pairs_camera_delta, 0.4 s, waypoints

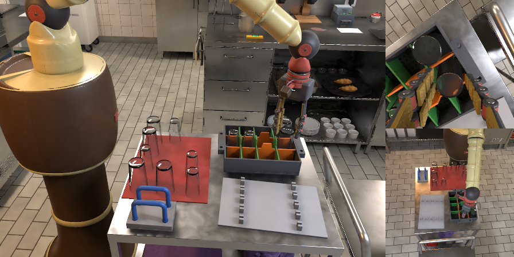R 307 2 1087, -1 84 54, 82 31 -48, 52. Base. Camera 699, 0 -84 -54

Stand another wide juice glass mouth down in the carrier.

position x=-1 y=-9 z=-7 rotation rx=+0.0 ry=+0.1 rz=-0.1 grip=+1
